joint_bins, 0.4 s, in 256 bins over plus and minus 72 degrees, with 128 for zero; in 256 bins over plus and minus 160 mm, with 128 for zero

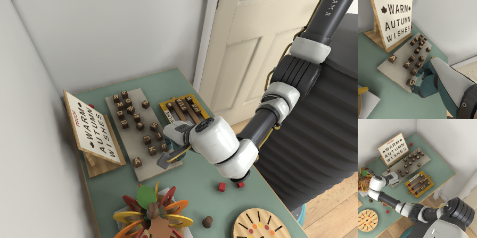R joints 23 -7 65 -42 -99 105, 461 -284 61, 0 0 -100, -25 -97 0, 14, tips 15 26 124, 15 68 125, 6 43 74, -10 41 66, -22 39 59. Torso joints 438. Base. Camera 707 -90 597, -50 -38 -78, -68 73 8

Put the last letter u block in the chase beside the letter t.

128 128 126 129 129 130 38 128 128 128 128 128 128 128 128 128 128 128 128 128 128 128 128 128 128 128
